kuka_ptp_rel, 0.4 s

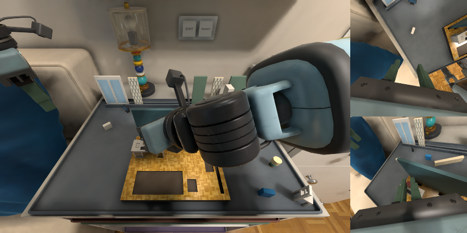R joints 145 23 -98 132 -126 57 91, 430 64 142, 52 57 -64, 64 -75 -15, 11. L joints -28 121 85 105 -71 104 5, 473 323 196, 1 -1 -100, -68 -74 0, 45. Torso joints 319. Base. Head 0 45. Camera 223 0 392, 71 0 -71, 0 -100 0

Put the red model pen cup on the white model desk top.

R: PTP_REL {A1 -4.22, A2 0.79, A3 -3.49, A4 2.06, A5 -7.91, A6 0.37, A7 2.41}
R: GRIP(9.5)
L: PTP_REL {A1 0.05, A2 0.01, A3 0.03, A4 -0.08, A5 0.02, A6 0.06, A7 -0.05}
